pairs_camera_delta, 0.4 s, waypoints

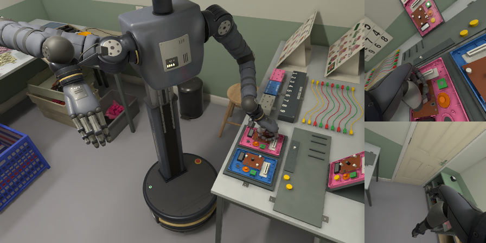R -231 16 705, 7 73 68, 51 56 -65, 96, tips 15 -12 123, 21 106 124, 4 106 125, -13 107 122, -28 104 102. L 405 90 1206, 7 73 68, -96 -14 24, 0, tips 17 -35 106, 19 -55 108, 6 -45 63, -11 -43 56, -22 -42 51. Base. Camera 1740, -7 -73 -68

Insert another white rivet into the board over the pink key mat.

R: position x=+0 y=+0 z=+0 | L: position x=-1 y=+2 z=+2 grip=+1 thumb thumb_x=+1 thumb_y=-4 thumb_z=-1 index index_x=+1 index_y=+4 index_z=-3 middle middle_x=+0 middle_y=+0 middle_z=+0 ring ring_x=+0 ring_y=+0 ring_z=+0 little little_x=+0 little_y=+0 little_z=+0 | base forward=+0 left=+0 turn_left=+0.0
